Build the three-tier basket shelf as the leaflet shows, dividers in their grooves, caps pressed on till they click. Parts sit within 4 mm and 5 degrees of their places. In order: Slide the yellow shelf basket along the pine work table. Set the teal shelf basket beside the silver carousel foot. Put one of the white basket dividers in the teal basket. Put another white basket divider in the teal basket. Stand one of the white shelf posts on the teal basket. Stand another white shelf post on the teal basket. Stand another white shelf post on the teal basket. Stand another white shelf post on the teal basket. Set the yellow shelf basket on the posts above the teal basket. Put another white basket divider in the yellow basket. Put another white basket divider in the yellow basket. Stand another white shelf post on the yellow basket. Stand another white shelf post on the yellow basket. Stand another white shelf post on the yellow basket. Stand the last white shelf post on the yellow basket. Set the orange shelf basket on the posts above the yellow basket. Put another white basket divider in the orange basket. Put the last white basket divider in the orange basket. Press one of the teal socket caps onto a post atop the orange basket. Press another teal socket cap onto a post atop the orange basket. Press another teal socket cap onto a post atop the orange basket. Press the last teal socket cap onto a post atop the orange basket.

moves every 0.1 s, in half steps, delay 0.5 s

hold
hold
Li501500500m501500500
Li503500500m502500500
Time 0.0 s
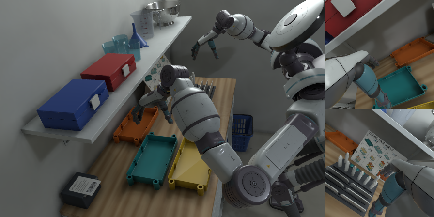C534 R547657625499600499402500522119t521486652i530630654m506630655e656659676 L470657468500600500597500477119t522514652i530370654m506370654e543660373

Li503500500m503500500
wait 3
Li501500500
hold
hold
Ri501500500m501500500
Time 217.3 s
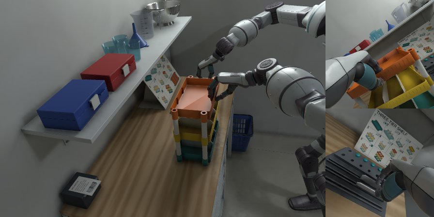C534 R545693615500600500405500532013t521541653i533575654m509575654e667614668 L541649489454588513583548472000t522451653i534432654m509432655e608606360

Li500499500
L500496500t500500499i500499500m500499499
L500486500t500502500i500497500m500497500
L500474500t500507500i500494500m500491499
L500458500t500510500i500492500m499491499
L501450498t500506500i500495500e500466500
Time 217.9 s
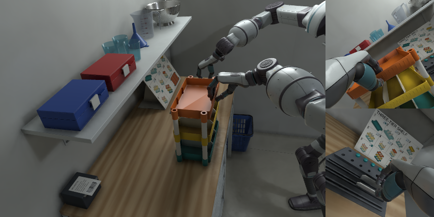C534 R545693615500600500405500532013t521541653i533575654m509575654e667614668 L541648489454588513583548472003t522454653i534430654m510431656e608606360

L501446492498500499500m500498500e506460494
L502454482499502497500e518466483
L504474459498504495500m500501500e540478465
L506502434498508493500e564492448
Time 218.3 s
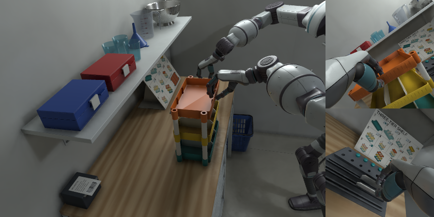C534 R545693615500600500405500532013t521541653i533575654m509575654e667614668 L541644489453587514583549472016t522460653i534424654m509423655e608604359

L508510410496510492500e593494426
L513514394496512492500e611496422
L517518388496514492500e620498427
L517522388494514492500e620500433
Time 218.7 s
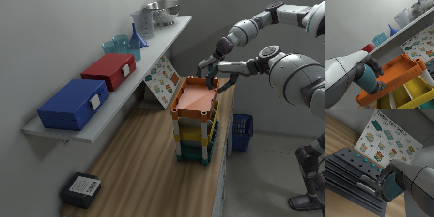C534 R545694616500600500405500532013t521541653i533575654m509575654e667614668 L541635486455588513583547470020t522462653i534422654m509421655e612597356

L517522388494512492500e619500442
L517520388495512490500e616500451
L518522386497512490500e610502462
L518520386496512492500e606504469
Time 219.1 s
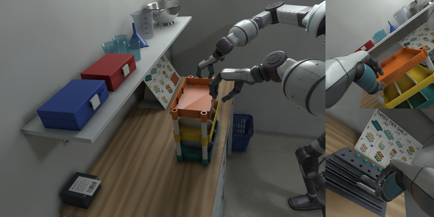C534 R545693615500600500405500532013t521541653i533575654m509575654e667614668 L543638466460591513583542462020t522462653i534422654m509422654e632596341

L518524386494512492500
L517518388494512492500
L517524388494512492500
L516522391494512492500
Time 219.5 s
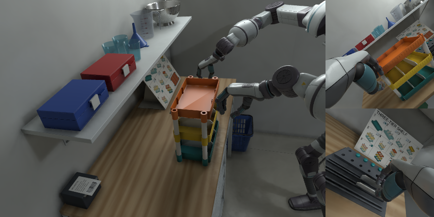C534 R545693615500600500405500532013t521541653i533575654m509575654e667614668 L547642444466593513581536454020t522462653i534422654m509422654e655596331

L515520401494510492500
L514518416496510492500
L511512438498508495500
L505508460
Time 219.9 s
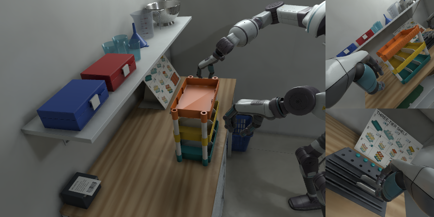C534 R545693615500600500405500532013t521541653i533575654m509575654e667614668 L550647421472595512578530446020t522462653i534422654m509422654e674599326

L502504482
hold
L500500500498500499500
hold
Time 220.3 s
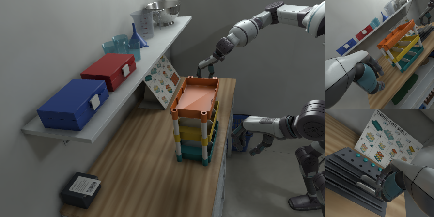C534 R545693615500600500405500532013t521541653i533575654m509575654e667614668 L553650403476596512576526440020t522462653i534422654m509422654e684600325

hold
R500514500
R500530500
R502544501500502500500
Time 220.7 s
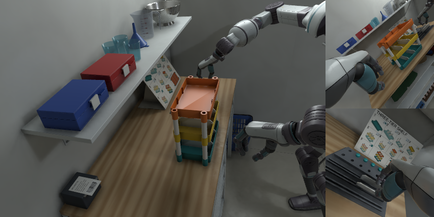C534 R545693615500600500405500532013t521541653i533575654m509575654e667614668 L553651401477597511575525439020t522462653i534422654m509422654e685601325

R502548501t500502500i500499500m500499500
R503544499t500505500i500496500m500496500e492510497
R500532500
R498516499t500504500i500495500m500496500
